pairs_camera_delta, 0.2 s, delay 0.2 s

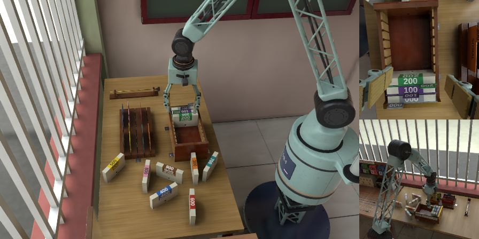R 10 -54 1471, -2 72 69, -100 -5 2, 107. Base. Camera 1156, 2 -72 -69

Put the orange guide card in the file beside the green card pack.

position x=-31 y=+18 z=-14 rotation rx=-1.0 ry=+25.7 rz=+24.4 grip=-57 | base forward=+0 left=+0 turn_left=+0.0
